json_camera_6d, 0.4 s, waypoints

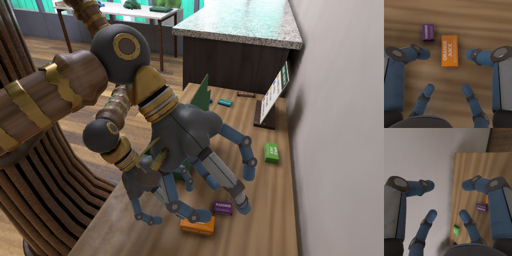R 60 114 400, 57 77 28, -33 -10 94, 83, tips 0 -51 179, 52 1 179, 0 52 179, -51 0 179. L -55 218 655, 57 70 42, 43 18 -89, 102, tips 0 61 179, 61 0 179, 0 -61 179, -62 0 179. Base. Camera 1465, 3 -80 -60
{"right": {"position": [0.060, 0.114, 0.400], "rotation": [-0.752, 0.629, -0.197, -0.330, -0.101, 0.938], "gripper": 0.083, "thumb": [0.000, -0.051, 0.179], "index": [0.052, 0.001, 0.179], "middle": [0.000, 0.052, 0.179], "ring": [-0.051, 0.000, 0.179]}, "left": {"position": [-0.055, 0.218, 0.655], "rotation": [0.701, -0.685, 0.196, 0.426, 0.183, -0.886], "gripper": 0.102, "thumb": [0.000, 0.061, 0.179], "index": [0.061, 0.000, 0.179], "middle": [0.000, -0.061, 0.179], "ring": [-0.062, 0.000, 0.179]}, "base": [0.000, 0.000, 0.000]}

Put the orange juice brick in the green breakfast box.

{"right": {"position": [0.060, 0.114, 0.400], "rotation": [-0.752, 0.630, -0.196, -0.330, -0.102, 0.938], "gripper": 0.083, "thumb": [0.000, -0.052, 0.179], "index": [0.052, 0.000, 0.179], "middle": [0.000, 0.052, 0.179], "ring": [-0.050, 0.000, 0.179]}, "left": {"position": [0.050, 0.238, 0.634], "rotation": [0.655, -0.725, 0.213, 0.416, 0.110, -0.903], "gripper": 0.103, "thumb": [0.000, 0.061, 0.179], "index": [0.061, 0.000, 0.179], "middle": [0.000, -0.062, 0.179], "ring": [-0.062, 0.000, 0.179]}, "base": [0.000, 0.000, 0.000]}
